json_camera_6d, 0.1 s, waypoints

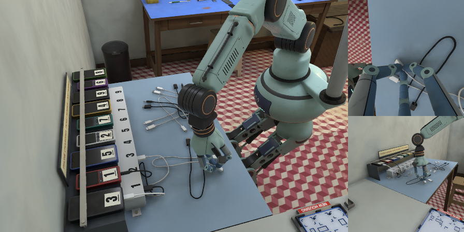R 117 151 801, 24 75 61, -96 8 27, 6, tips 0 -18 142, 7 -3 145, -7 -3 145. Base. Camera 672, 0 -75 -66
{"arm": {"position": [0.117, 0.151, 0.801], "rotation": [-0.154, 0.653, -0.741, -0.959, 0.082, 0.272], "gripper": 0.006, "thumb": [0.000, -0.018, 0.142], "index": [0.007, -0.003, 0.145], "middle": [-0.007, -0.003, 0.145]}, "base": [0.000, 0.000, 0.000]}

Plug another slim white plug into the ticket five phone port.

{"arm": {"position": [0.115, 0.148, 0.798], "rotation": [-0.158, 0.654, -0.740, -0.874, 0.256, 0.413], "gripper": 0.016, "thumb": [0.000, -0.012, 0.141], "index": [-0.016, -0.010, 0.130], "middle": [0.016, -0.009, 0.130]}, "base": [0.000, 0.000, 0.000]}
